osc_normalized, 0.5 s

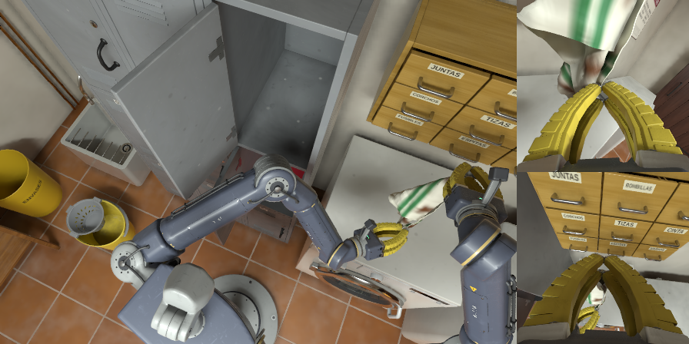R 651 -316 1521, 85 23 -47, 26 -97 0, 0. L 599 -338 1161, 80 -59 -7, -47 -70 53, 0. Camera 131 -128 2229, 31 25 -92, 60 -80 -1

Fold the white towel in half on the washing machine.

[0.000, 0.000, 0.000, 0.000, 0.000, 0.000, 0.99, 0.000, 0.000, 0.000, 0.000, 0.000, 0.000, 0.99]
